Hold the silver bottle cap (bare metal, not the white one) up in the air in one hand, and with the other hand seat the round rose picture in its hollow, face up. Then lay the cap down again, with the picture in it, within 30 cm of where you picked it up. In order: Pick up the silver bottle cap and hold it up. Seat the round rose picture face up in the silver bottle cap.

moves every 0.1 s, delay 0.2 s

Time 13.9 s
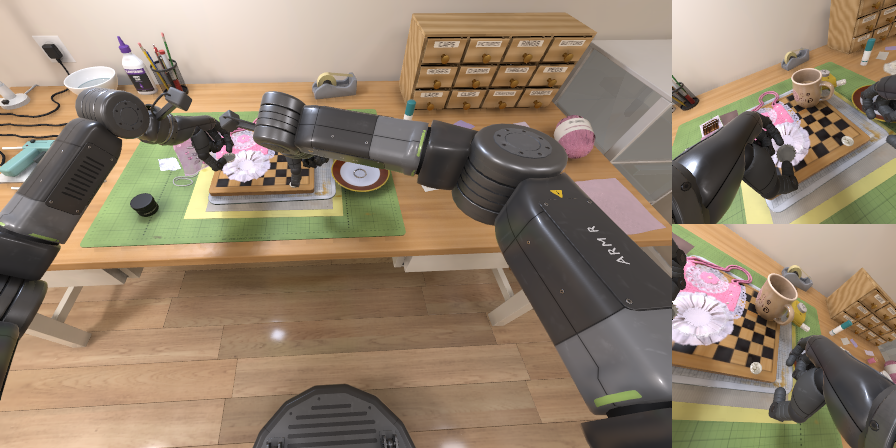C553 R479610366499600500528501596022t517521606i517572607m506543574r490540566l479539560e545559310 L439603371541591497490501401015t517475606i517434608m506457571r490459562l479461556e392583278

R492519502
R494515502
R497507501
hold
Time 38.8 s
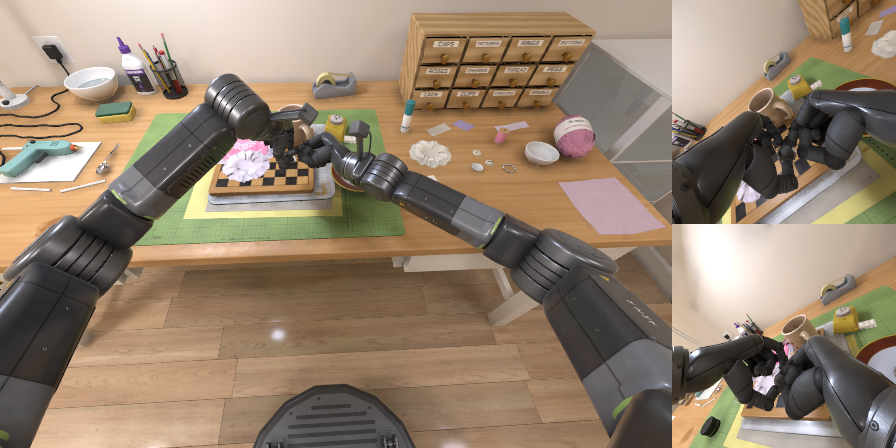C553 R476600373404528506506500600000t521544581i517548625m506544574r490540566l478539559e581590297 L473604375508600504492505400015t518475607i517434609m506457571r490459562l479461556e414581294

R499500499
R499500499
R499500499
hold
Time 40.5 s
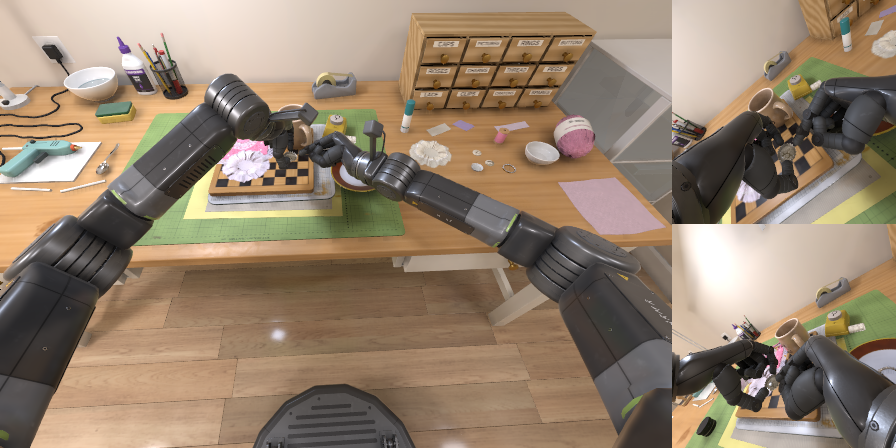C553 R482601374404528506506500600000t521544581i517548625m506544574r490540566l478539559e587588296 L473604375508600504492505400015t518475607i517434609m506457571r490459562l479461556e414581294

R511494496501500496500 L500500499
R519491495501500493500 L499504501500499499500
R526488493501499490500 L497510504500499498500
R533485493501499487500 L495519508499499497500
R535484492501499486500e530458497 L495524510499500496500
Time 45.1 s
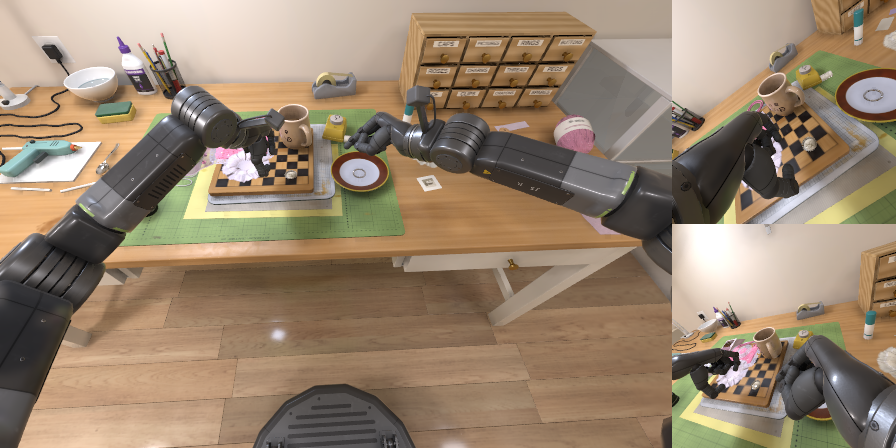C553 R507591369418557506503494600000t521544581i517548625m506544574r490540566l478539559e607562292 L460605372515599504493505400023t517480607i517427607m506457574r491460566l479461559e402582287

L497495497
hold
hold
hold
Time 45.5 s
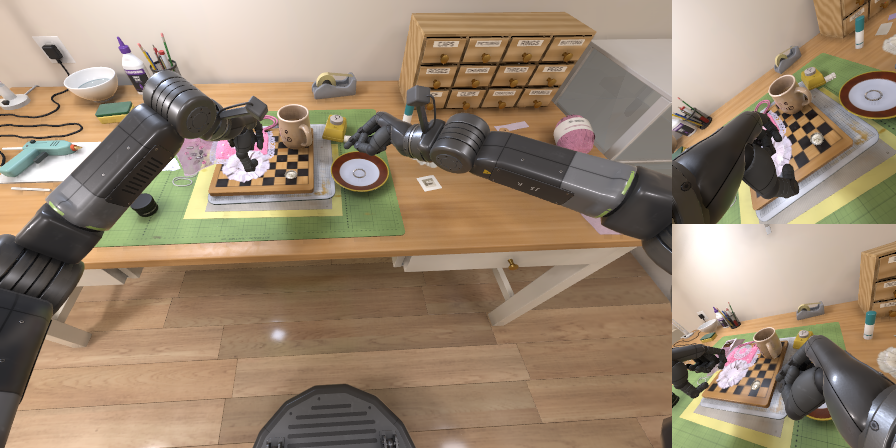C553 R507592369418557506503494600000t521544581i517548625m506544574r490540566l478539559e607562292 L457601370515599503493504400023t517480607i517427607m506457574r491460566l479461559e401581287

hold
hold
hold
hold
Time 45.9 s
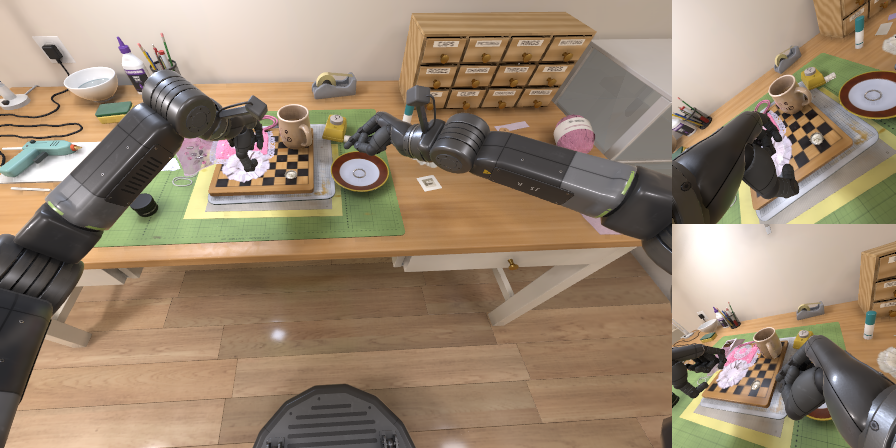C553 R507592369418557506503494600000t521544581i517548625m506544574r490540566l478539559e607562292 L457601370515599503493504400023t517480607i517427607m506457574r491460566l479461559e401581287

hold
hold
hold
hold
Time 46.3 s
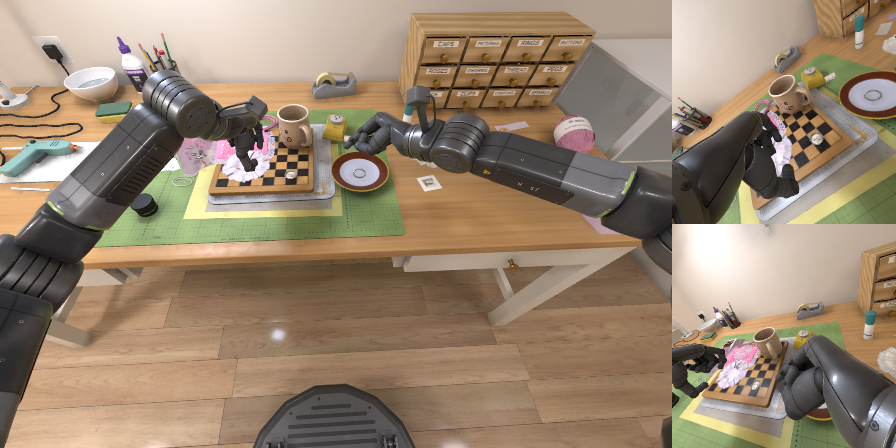C553 R507592369418557506503494600000t521544581i517548625m506544574r490540566l478539559e607562292 L457601370515599503493504400023t517480607i517427607m506457574r491460566l479461559e401581287

done
